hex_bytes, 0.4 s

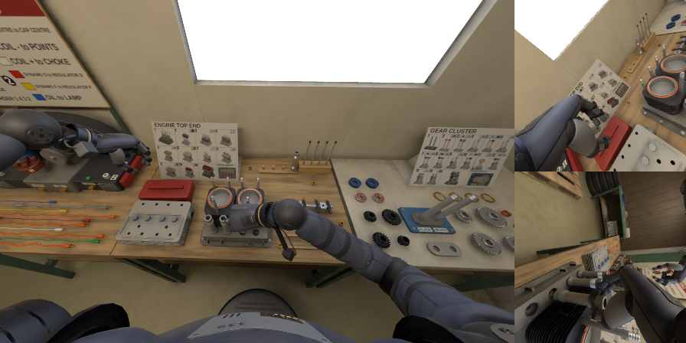R -56 536 255, -18 79 58, -95 0 -31, 18, tips 15 28 124, 24 62 125, 7 61 125, -10 43 56, -22 42 51. L -359 387 353, 0 100 0, -44 0 -90, 24, tips 15 -27 124, 24 -67 125, 6 -67 125, -10 -40 66, -22 -39 59. Base. Head 2 49. Camera 739, 0 76 65, 100 0 0

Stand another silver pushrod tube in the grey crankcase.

89280B8AF7E4814815F8D80080080080F8007FD7F97F0803800800800800800800800800800800800800BE9800800800800800800800800800800800800800800800800800800800800
